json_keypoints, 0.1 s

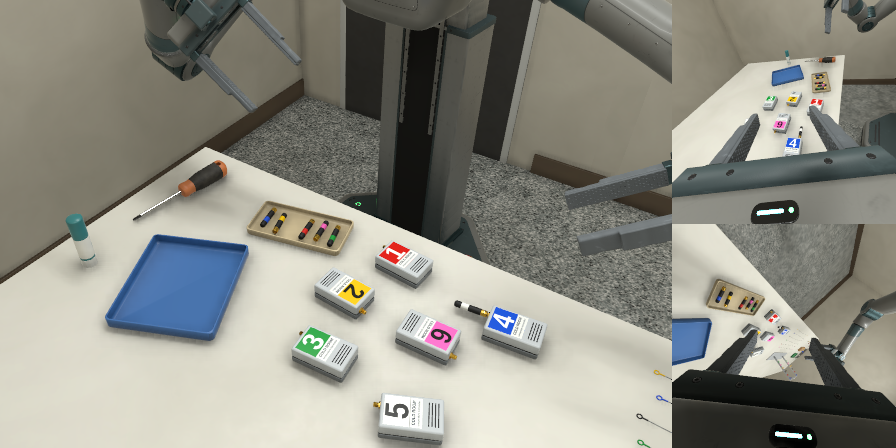R 526 89 237, -14 80 -59, -65 37 66, 93. L 503 603 215, 51 -75 -41, -85 -52 -10, 89. Camera 1135 745 702, -58 -49 -65, -65 76 0
{"right": {"points": [542.1, -7.2, 307.4, 562.6, 67.7, 199.8, 488.9, 109.8, 274.4]}, "left": {"points": [442.1, 693.8, 264.6, 456.9, 575.1, 209.3, 549.5, 631.4, 220.7]}}

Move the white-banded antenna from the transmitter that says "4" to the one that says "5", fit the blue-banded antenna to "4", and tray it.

{"right": {"points": [563.0, 27.7, 302.4, 549.7, 102.3, 196.1, 508.8, 144.5, 280.7]}, "left": {"points": [467.2, 702.2, 229.0, 470.0, 587.9, 165.8, 562.8, 631.8, 174.6]}}
